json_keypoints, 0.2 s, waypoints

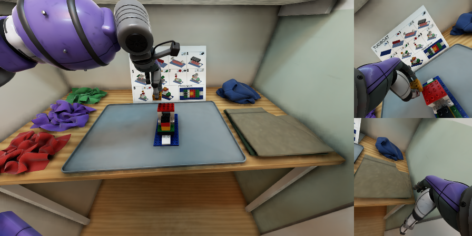R 513 -335 166, 0 0 -100, 99 -14 0, 96, tips 15 -12 123, 21 106 124, 4 106 125, -13 107 122. L 552 241 163, 1 0 -100, -92 -40 -1, 25, tips 16 -26 124, 24 -66 125, 7 -66 125, -10 -41 58. Base. Head 21 39. Camera 204 30 369, 72 27 -63, 35 -94 0
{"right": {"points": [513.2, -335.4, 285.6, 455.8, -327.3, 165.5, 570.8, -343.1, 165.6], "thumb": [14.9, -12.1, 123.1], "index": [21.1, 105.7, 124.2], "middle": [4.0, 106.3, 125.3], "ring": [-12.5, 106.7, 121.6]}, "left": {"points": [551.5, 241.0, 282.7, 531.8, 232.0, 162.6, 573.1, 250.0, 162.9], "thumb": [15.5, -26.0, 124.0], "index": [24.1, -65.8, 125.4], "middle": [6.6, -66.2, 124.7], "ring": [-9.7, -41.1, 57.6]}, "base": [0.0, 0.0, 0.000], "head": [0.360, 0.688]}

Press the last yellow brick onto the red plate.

{"right": {"points": [513.3, -335.1, 285.5, 456.0, -327.0, 165.4, 570.9, -342.8, 165.6]}, "left": {"points": [540.8, 206.5, 280.2, 526.5, 200.4, 160.3, 554.8, 212.1, 160.2], "thumb": [20.1, -64.9, 106.1], "index": [20.6, -43.8, 117.3], "middle": [5.4, -47.2, 115.9], "ring": [-9.7, -41.5, 56.9]}}
